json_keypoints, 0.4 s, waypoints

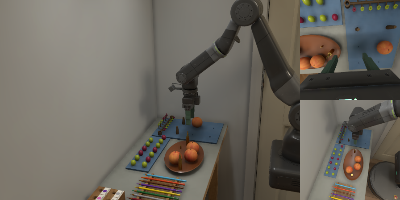R 533 -116 110, 0 0 -100, 4 -100 0, 72. Camera 183 1209 703, 36 -87 -34, -93 -37 -5
{"arm": {"points": [533.2, -115.9, 230.2, 530.9, -70.1, 110.2, 534.7, -161.7, 110.2]}}

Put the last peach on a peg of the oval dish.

{"arm": {"points": [534.2, -255.7, 204.5, 533.2, -210.0, 84.5, 534.6, -301.7, 84.6]}}
